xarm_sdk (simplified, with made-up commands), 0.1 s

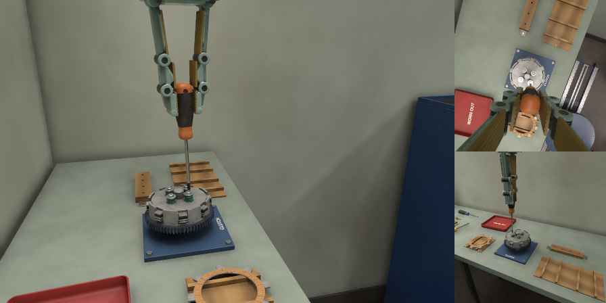R 777 -14 276, 0 0 -100, -64 -77 0, 31. Base. Camera 429 524 395, 42 -85 -32, -90 -44 0
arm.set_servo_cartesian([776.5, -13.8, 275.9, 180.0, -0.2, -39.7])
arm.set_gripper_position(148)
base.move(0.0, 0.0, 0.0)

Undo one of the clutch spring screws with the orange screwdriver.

arm.set_servo_cartesian([776.1, -15.0, 277.0, 180.0, -0.2, -60.2])
arm.set_gripper_position(103)
